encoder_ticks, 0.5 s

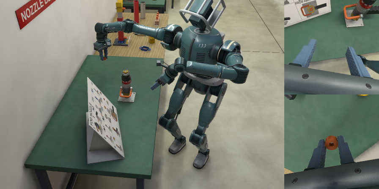R joints 111 67 -94 78 -86 108 -75, 463 -469 246, -1 -1 -100, 100 -5 -1, 25. L joints 103 32 -89 90 -66 59 -20, 519 4 261, 16 -63 -76, -97 -25 1, 62. Torso joints 342. Base. Camera 1524 752 1114, -62 -52 -59, -64 77 -1
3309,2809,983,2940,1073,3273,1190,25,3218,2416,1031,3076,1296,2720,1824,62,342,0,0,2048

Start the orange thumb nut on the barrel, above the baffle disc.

3325,2768,984,3026,1117,3274,1080,1,3217,2417,1030,3077,1295,2719,1824,62,343,0,0,2048
